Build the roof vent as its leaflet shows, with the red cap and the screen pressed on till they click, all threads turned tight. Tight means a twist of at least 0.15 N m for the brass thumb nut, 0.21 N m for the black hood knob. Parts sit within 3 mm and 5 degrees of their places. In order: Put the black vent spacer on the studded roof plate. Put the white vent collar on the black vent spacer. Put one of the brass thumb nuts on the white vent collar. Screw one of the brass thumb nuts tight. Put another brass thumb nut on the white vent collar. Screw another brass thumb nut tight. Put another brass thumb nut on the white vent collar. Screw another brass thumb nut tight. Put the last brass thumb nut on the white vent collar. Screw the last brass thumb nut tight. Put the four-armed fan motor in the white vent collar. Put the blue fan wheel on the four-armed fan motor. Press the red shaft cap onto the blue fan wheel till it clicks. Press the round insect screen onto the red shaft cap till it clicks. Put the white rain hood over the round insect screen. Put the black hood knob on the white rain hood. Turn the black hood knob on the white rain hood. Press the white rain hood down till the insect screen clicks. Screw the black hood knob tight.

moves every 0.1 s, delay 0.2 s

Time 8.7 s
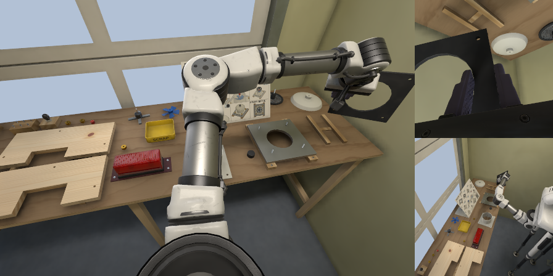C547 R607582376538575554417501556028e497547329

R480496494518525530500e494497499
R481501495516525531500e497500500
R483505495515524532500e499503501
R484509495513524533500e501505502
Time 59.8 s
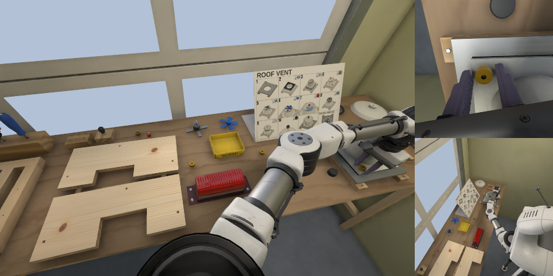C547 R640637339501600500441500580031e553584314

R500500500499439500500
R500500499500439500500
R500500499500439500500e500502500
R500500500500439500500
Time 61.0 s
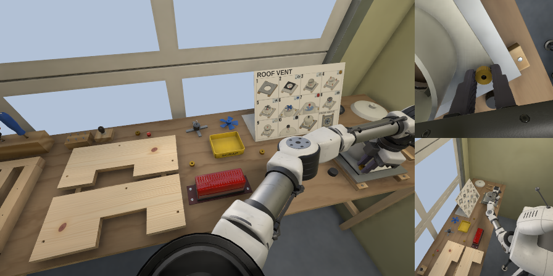C547 R640637339500600500493500400021e554588313

R500501500500500500492
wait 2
R500501500501525500500e499496502
R500501500501550500500
R500501500500560500500
R500501500500560500500
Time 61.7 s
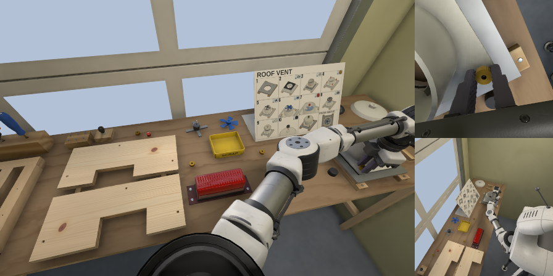C547 R640637339500600500470500405021e554587313

R500501500501561500500e500496502
R500501500501561500500
R500501501500561500500
R500501501500561500500e499496501
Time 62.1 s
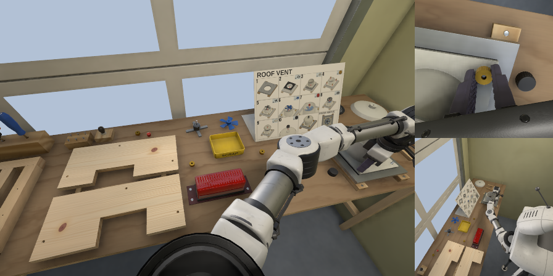C547 R640637339500600500407500463021e554586314

R500501500500561500500
R500501500501561500500
R501501500501560500500
R500501500500560500500e499495501
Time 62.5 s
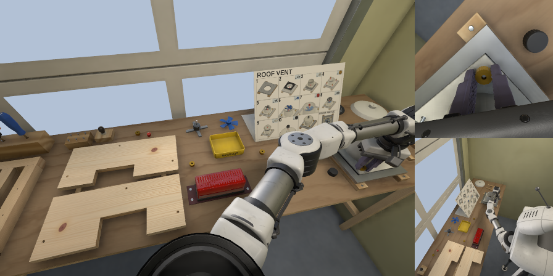C547 R640637339500600500413500549021e554584314

R500501501500561500500
R500501501500561500500
R501501500501561500500
R501501500501561500500
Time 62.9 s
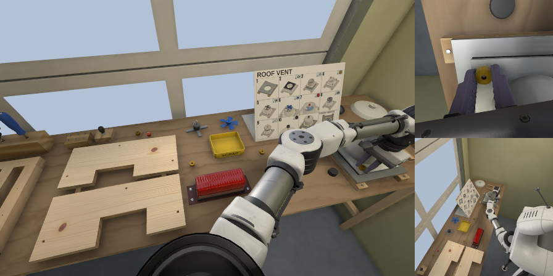C547 R640637339500600499483501598021e554583314

R501501500501561500500e500497500
R500501500500561500500
R500501500500561500500
R500501500500561500500e498497501
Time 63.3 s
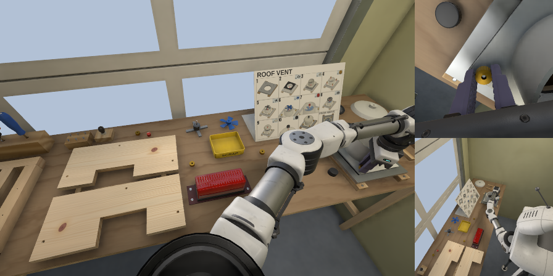C547 R640638339500600500565500576021e554583314

R500501500500561500500
R500501500501561500500
R500501500501560499500
R500501500500560500509e499498500
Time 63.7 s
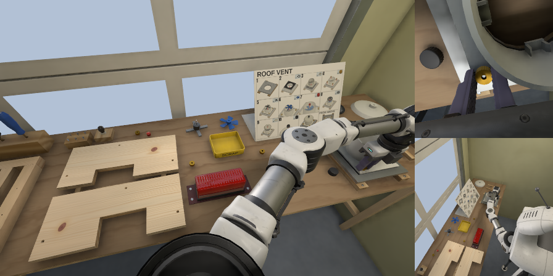C547 R640636339500600500600500497021e554581314

R500501500500561500500
R500501500500553500510
R500501500500512500500e501500500
R500501500500467500500
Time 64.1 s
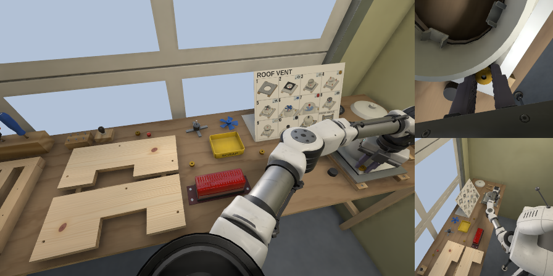C547 R640637339500600500562500421021e553582315

R500500500500444500500e501500500
R500500500500439500500
R500499501500439500500
R500500500499439500500e499499500
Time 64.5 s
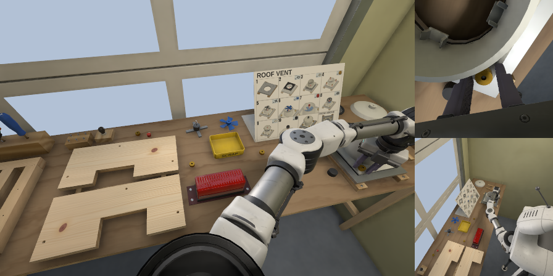C547 R640638339500600500590500456031e553582314

R500500500499439500500
R500499501500439500500
R500500500500439500500
R500501499500439500500e500502500
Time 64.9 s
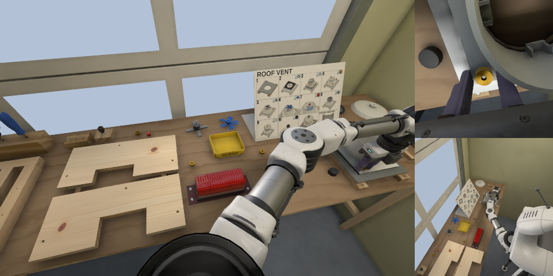C547 R640637339500600500591500542031e553582314

R500500500500439500500
R500500500499439500500
R500501500499439500500e499500500
R500500500500439500500
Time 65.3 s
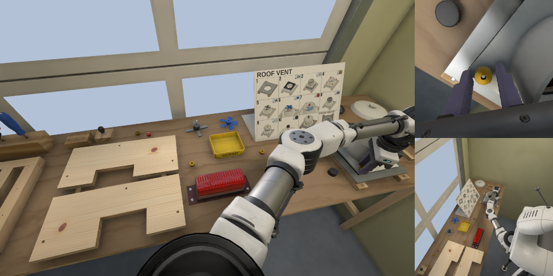C547 R640637339501600500524500597031e553584314

R500499500500439500500
R500500500499439500500
R500501500499439500500e501502499
R500500500500439500500
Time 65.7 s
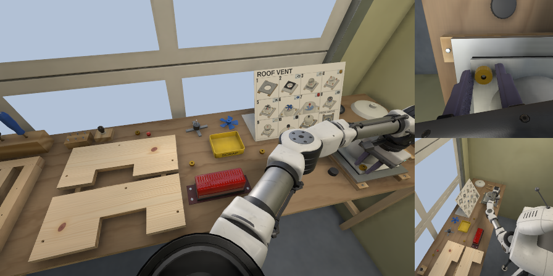C547 R640637339501600500440500580031e554584314

R500500500500440500500
R500500500500440500484e500503499
R500500500500439500500
R500500500500443500500
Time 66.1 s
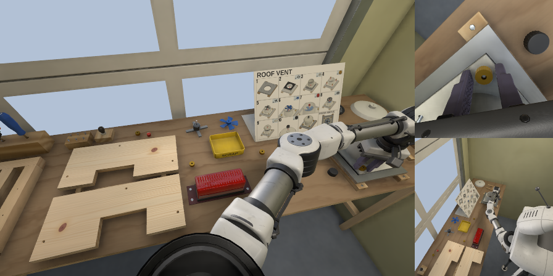C547 R640638339501600500400501504031e554586314

R500500499499464500500e500499500
R501500500500486500500
hold
R501500500500500499492
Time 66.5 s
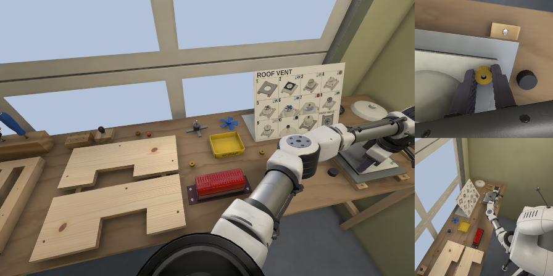C547 R640637339500600500419500442021e554585314

hold
hold
R501501500500523500500
R501501500500546500500
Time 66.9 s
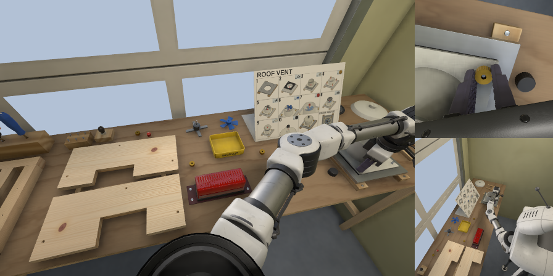C547 R640637339500600500419500441021e554585314

R501501500500556500500
R501501500500557500500
R500501500500557500500e499497501
R500501499500556500500
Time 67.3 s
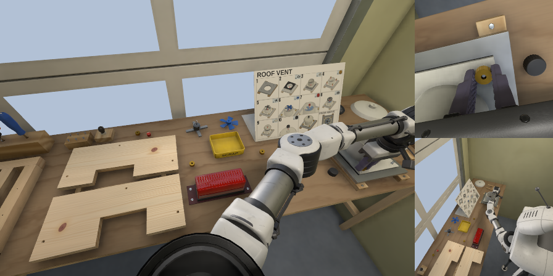C547 R640637339500600500400500499021e554585314

R500501500500556500500
R500501500500556500500e498496501
R500501500500556500500
R500501500500556500500
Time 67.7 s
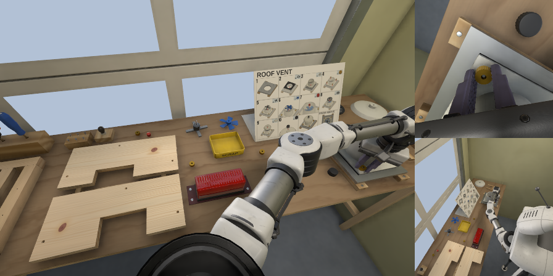C547 R640637339500600500432500573021e554584314

R500501500500556500500
R500501500501556500500e498497501
R500501500501556500500
R500501500500556500500
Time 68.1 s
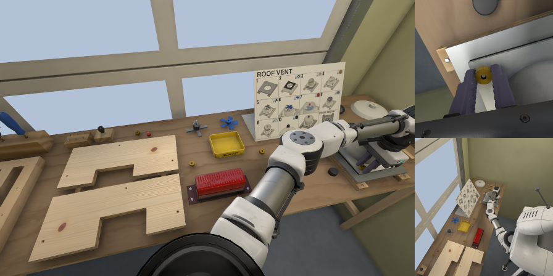C547 R640637339500600499507501600021e554583314

R500501501500556500500
R500501501500556500500e498496501
R500501501500556500500
R500501501501556500500
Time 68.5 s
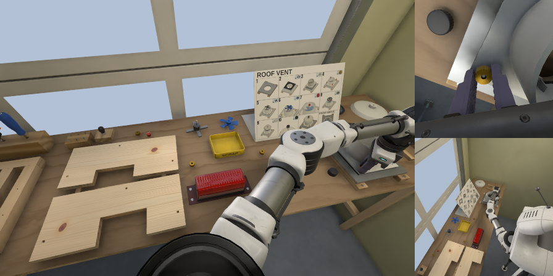C547 R640637339500600499577500563021e554582314

R500501501501556499500
R500501501500556499500e499498501
R500501501500556500500
R500501501501556500508
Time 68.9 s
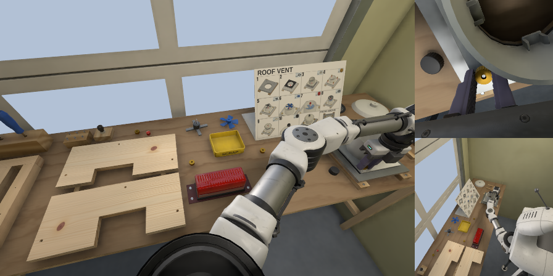C547 R640636339500600500599500487021e554580315

R501501501501555500500
R501501501500548500510e499496500
R501501501500510500500
R501501501500469500500
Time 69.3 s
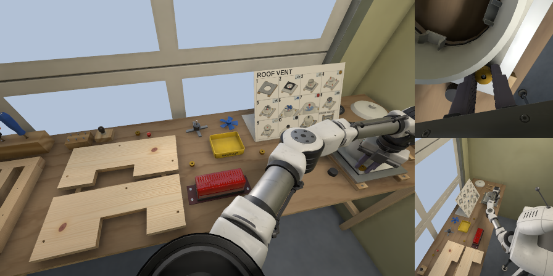C547 R640637339500600500559500420021e554581315

R501500500500448500500
R500499500500444500500
R500499500500444500500e498499500
R500500500500443500500
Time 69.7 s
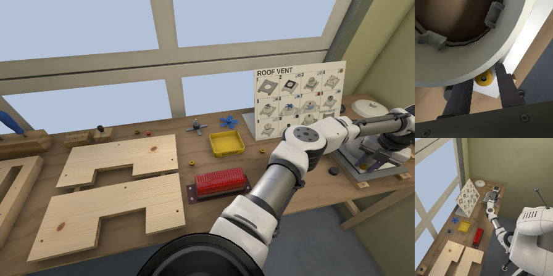C547 R640636339500600500587500451031e554580314

R500500500500443500500
R500501500500444500500
R500500500500444500500e498501500
R500500500500443500500
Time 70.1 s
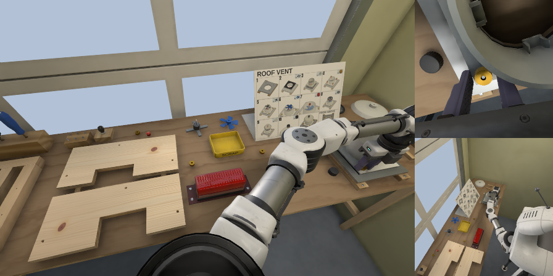C547 R640637339500600500595500531031e554582314

R500500500500443500500
R500501500500444500500e500501500
R500500500499444500500
R499500500499443500500
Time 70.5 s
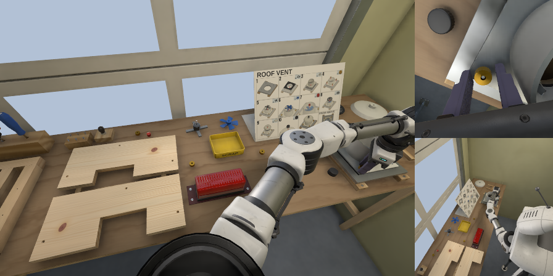C547 R640638339500600500542500591031e554583314

R500500500500443500500
R500500500500444500484e501501500
R500500500500444500500
R500500500500447500500
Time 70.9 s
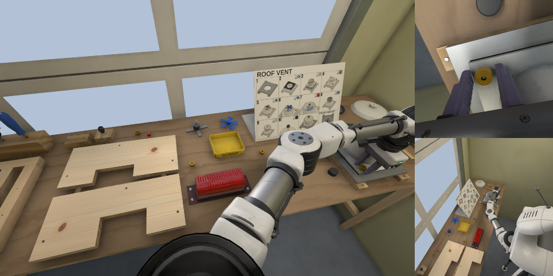C547 R640638339500600500461500592031e554584314

R500500500500466500500
R500500500
R500500500500498500500
Re499497501
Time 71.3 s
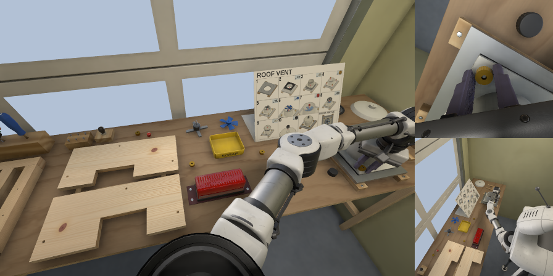C547 R640638339500600500416500554021e554585314

R500500500500500500492
hold
hold
R500500500500523500500
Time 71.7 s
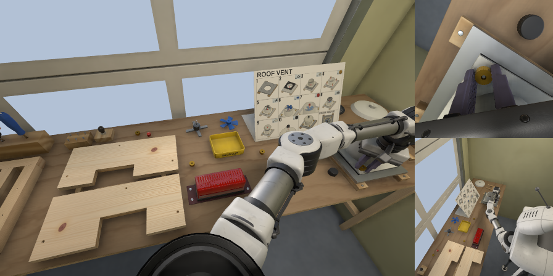C547 R640637339500600500415500553021e554584314

R500500500500546500500
R500500500500556500500e498496501
R500500500500556500500
R500500500500556500500
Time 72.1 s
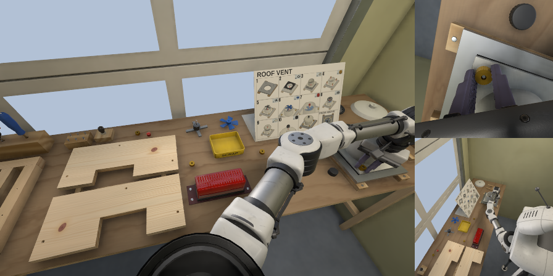C547 R640637339500600500445500583021e553584314

R500500500500557500500
R500500500500557500500e499496500
R500500500501557500500
R500500501501557500500
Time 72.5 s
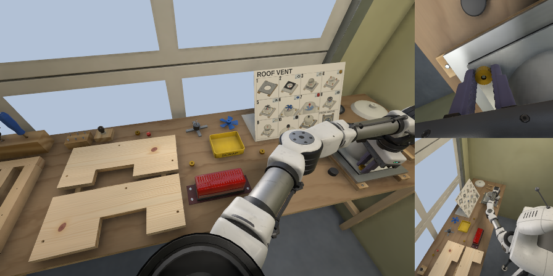C547 R640637339500600499524500597021e554583314

R500500500500491500500
hold
hold
hold
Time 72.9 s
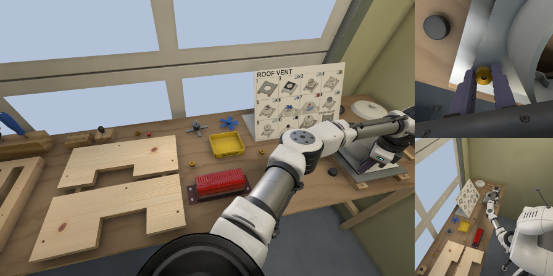C547 R640638339500600500551500586021e554583314

hold
R500500500500503500500e500495501
R500500500500506500510e500495501
R500500500500505500500
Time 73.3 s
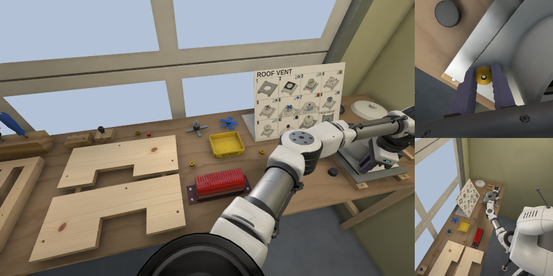C547 R640638339500600500546500589021e553583314

R500500500500503500500
hold
hold
hold
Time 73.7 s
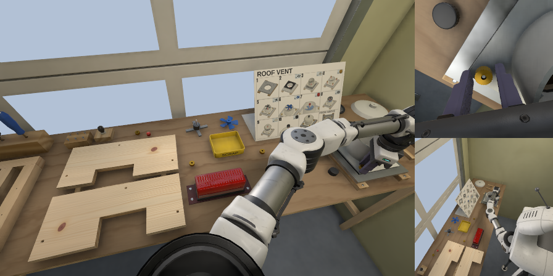C547 R640637339500600500551500586031e553582314

R500481500
R500461500
R498446501501500500500
R493445502502499499514
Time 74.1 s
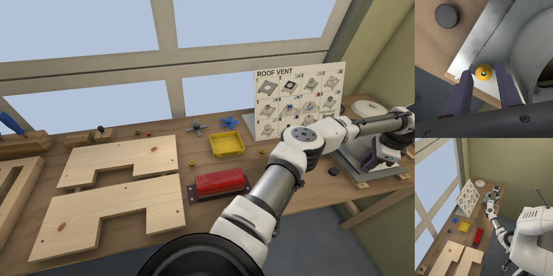C547 R640629339500600500551500586031e554578314

R477460508506498498500e470481521
R460480513510498498500
R447496516512498497500
R442503517513498496500
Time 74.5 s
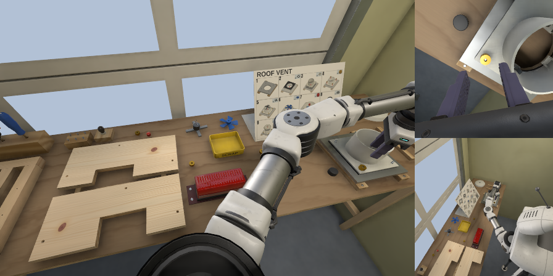C547 R631613342503600509549491587045e542571322

R439505518514497496500e430503524
R439505518514497496500e430501518
R438504519514497496500e431502511
R439503519515497495500e430503506
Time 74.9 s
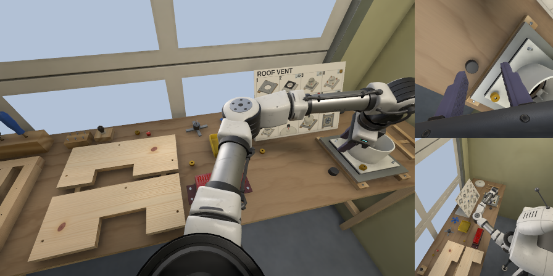C547 R606613349508595529545470584045e513572333

R438506518515497495500e430506499
R440502518515497494500e430505494
R439504518515497495500
R440501518515497494500e432504483
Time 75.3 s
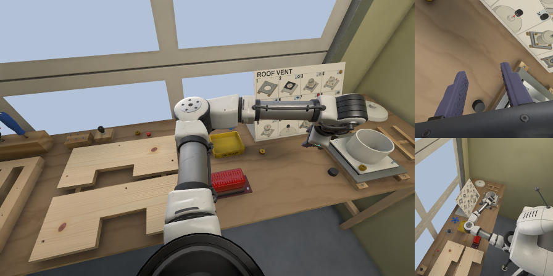C547 R580615357514585550538449577045e483574333

R440504517515498495500
R439502518514498495500
R439502518513498495500
R440502517512498495500e438511457
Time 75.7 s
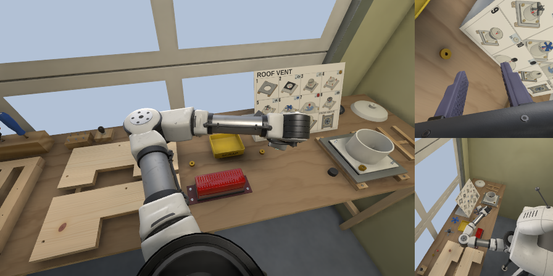C547 R554616365518571568531430565045e454578323

R439503516508498496500e442507452
R439504516
R438505515497499499500
R438507514491498500500
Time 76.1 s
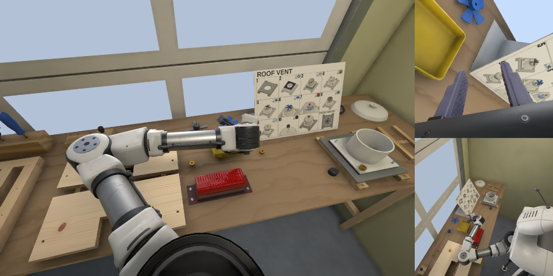C547 R528617371520561577525421556045e430582303

R438507513487498501500
R438507513486498502500
R438507513485498502500
R438507512485498502500e491477480
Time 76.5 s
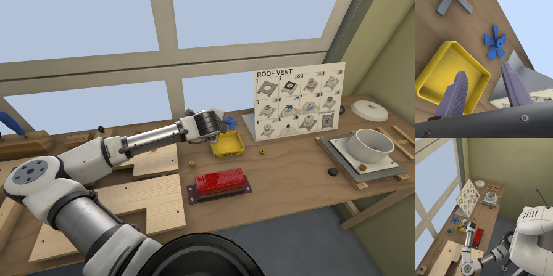C547 R502620377517573566524432569045e418576286

R438507512484497503500e495481488
R437507511484497503500e498488494
R438507511484497503500e501493501
R437507511484497503500e503494505
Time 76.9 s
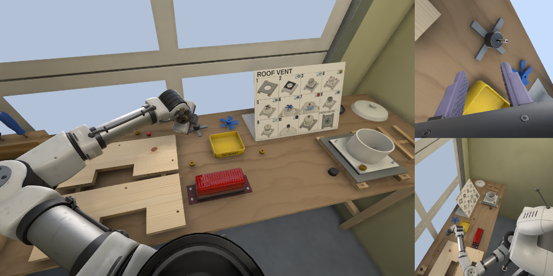C547 R475623382513587549523450583045e415569280

R438507512484497504500e506497512
R438506512484497504500e509496517
R438506511485497504500e511498521
R437506511486497504500e514500526
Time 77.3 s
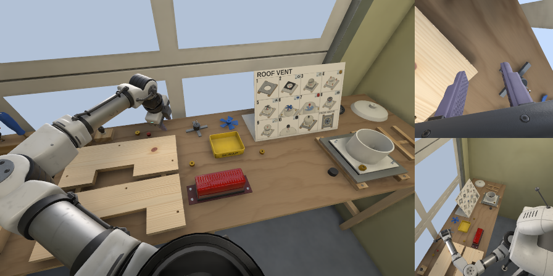C547 R449626386507596527521472594045e417568285

R439512511486497504500e518503530
R443519510486497504500e523508536
R459526507489498504500
R478531504493499503500
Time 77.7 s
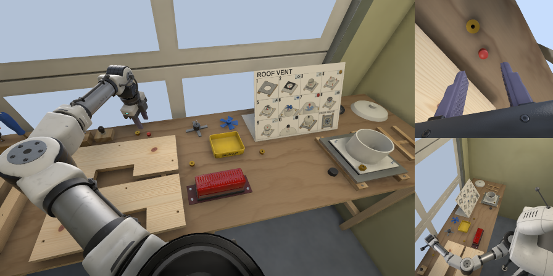C547 R423631390503600506518493598045e425569297

R492524501
R498511500
R500502500500500501500
hold
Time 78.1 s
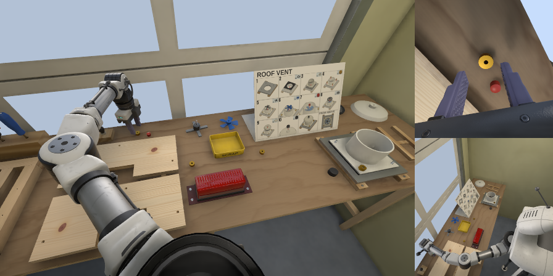C547 R417640391501600500517500599045e429574302

hold
R499507502
R498515504
R499519504
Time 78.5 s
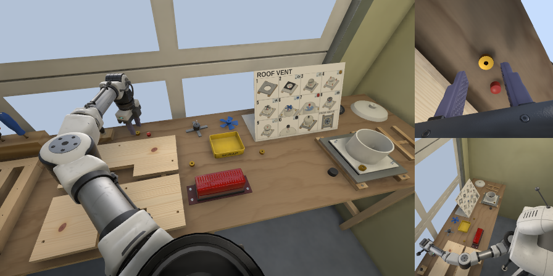C547 R417641392500600500517500599045e429575303

R499517502
R499511500
hold
hold
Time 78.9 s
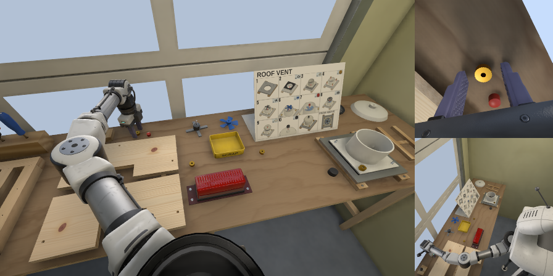C547 R417648392500600500517500599045e430579304

R500500500500500500469
hold
hold
hold
hold
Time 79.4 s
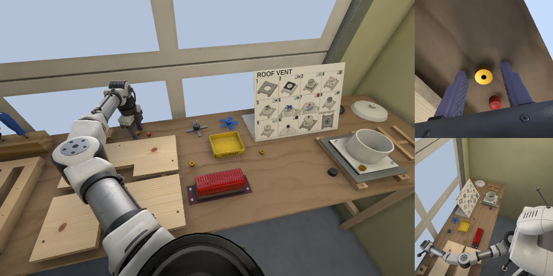C547 R417648393500600500517500599033e430579304

hold
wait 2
R504483499503503501490
R510467498506508501500
R523464493511515502500e476474470
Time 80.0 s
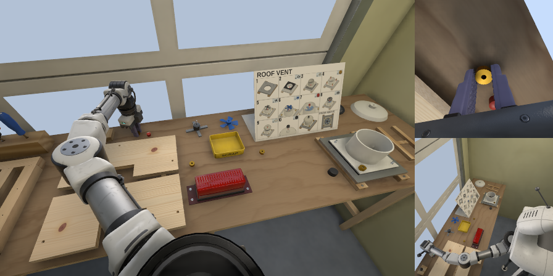C547 R417648392500600500518500598021e429578303

R537473489514521503500
R546479485516525505500
R549480485517526506500
R549481485517526508500e485489468
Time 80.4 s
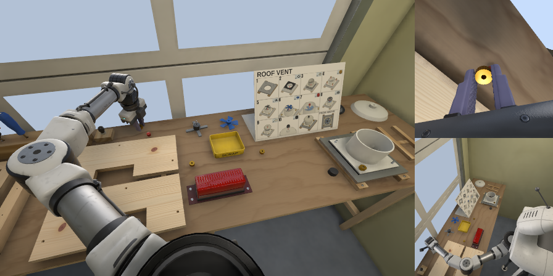C547 R428634389497598517541485590021e419569288

R547481486517525510500e489486472
R546481486517525512500e492487477
R546482486517524514500e494489481
R547481486517523515500e497488487
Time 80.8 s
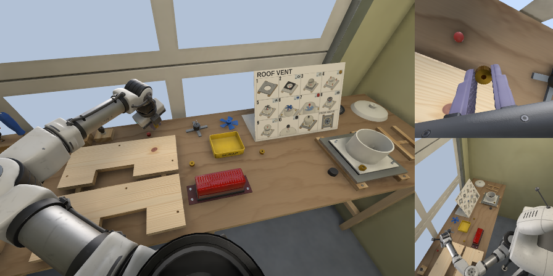C547 R448626383495590543573474563021e414564275

R549481485517522516500
R550479484516520518500
R550479483516518518500
R543482485513514515500
